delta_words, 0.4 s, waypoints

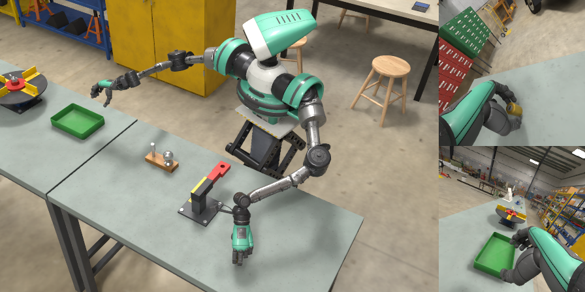R -525 1280 1744, -42 90 -9, -78 -32 53, 57, tips 15 11 124, 21 83 125, 4 82 125, -12 82 121, -28 84 109. L 100 1455 1018, 0 100 0, -2 -1 100, 33, tips 15 -23 124, 23 -70 125, 6 -71 125, -10 -40 66, -21 -39 60. Base. Camera 1482, 2 66 75, 100 -2 0

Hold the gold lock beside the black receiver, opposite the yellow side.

R right 0 close 1t500500500i500500500m500500500r500500500l500500500 L right 0 close 11t500496500i500508500m500507500r500500499l501500499 B500500500
